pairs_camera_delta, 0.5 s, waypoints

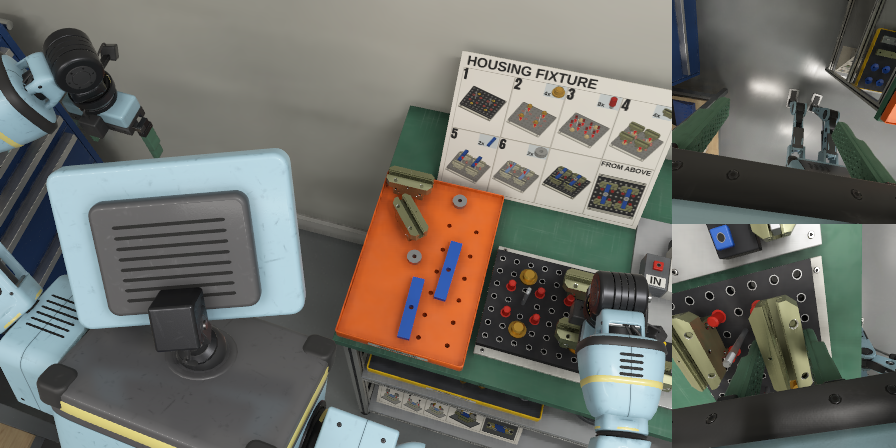R 449 200 1210, 8 44 89, -30 86 -40, 41. L -361 -141 1152, 8 45 89, 93 28 -22, 110. Base. Camera 1294, -8 -45 -89

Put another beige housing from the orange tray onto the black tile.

R: position x=+2 y=+2 z=+3 grip=-40 | L: position x=+0 y=+0 z=+0 | base forward=+0 left=+0 turn_left=+0.0
